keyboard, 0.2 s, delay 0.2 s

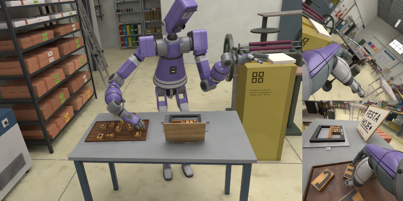R -147 788 1325, 26 90 36, 82 0 -58, 34, tips 15 13 125, 15 80 126, 6 44 74, -10 40 66. L 667 433 1424, 77 14 -62, -63 6 -77, 96, tips 15 12 123, 21 -106 124, 4 -106 125, -13 -107 122. Base. Camera 820, -4 42 91, 100 9 0

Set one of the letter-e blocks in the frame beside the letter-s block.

R> x20 thumb 0 7 -1 index 1 -7 -1 middle 0 0 -3 ring 0 0 -2
